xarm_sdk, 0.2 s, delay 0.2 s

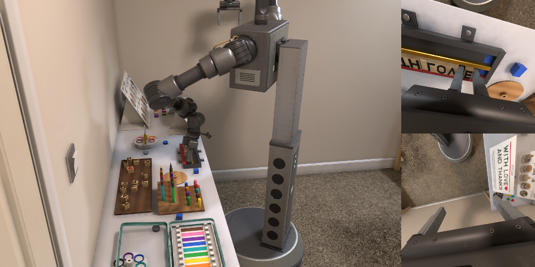R 343 -352 1389, 0 0 -100, 84 54 0, 110. L 310 262 809, 18 11 -98, -54 84 0, 22. Base. Camera -449 1698 1706, 39 -82 -42, -90 -43 -1
right.set_servo_cartesian([342.6, -352.0, 1389.1, -179.9, 0.2, 122.4])
right.set_gripper_position(850)
left.set_servo_cartesian([310.0, 261.8, 809.0, -179.9, 12.1, -147.4])
left.set_gripper_position(168)
base.move(0.0, 0.0, 0.0)

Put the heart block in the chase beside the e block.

right.set_servo_cartesian([342.6, -351.9, 1389.2, -179.9, 0.2, 122.4])
left.set_servo_cartesian([309.2, 262.7, 823.9, -179.9, 12.1, -147.3])
base.move(0.1, 0.0, 0.0)
